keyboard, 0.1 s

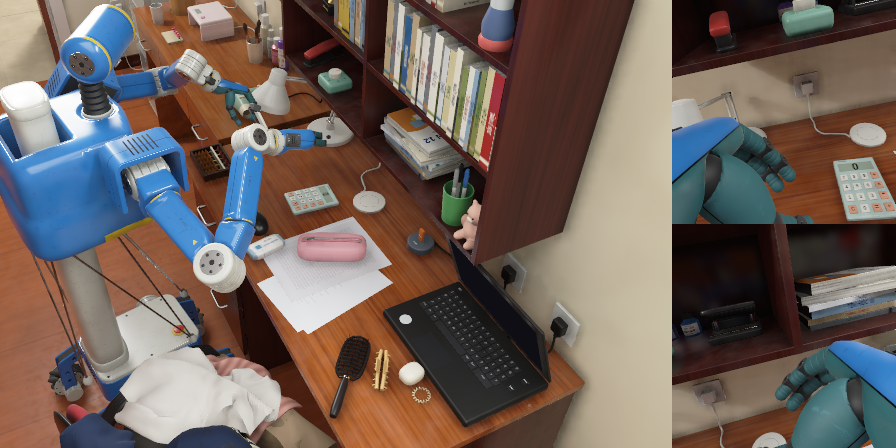R -72 1054 1523, 10 62 78, 99 -6 -8, 49, tips 15 15 124, 21 79 125, 4 78 125. L -258 1135 1747, 29 88 -37, -74 -4 -67, 35, tips 15 -22 124, 21 -72 126, 4 -72 125. Camera 1399, 1 66 75, 100 -1 0

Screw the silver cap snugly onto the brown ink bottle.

R> a8 f15 w5 i1 q4 j1 L> a4 f12 s3 i1 j2
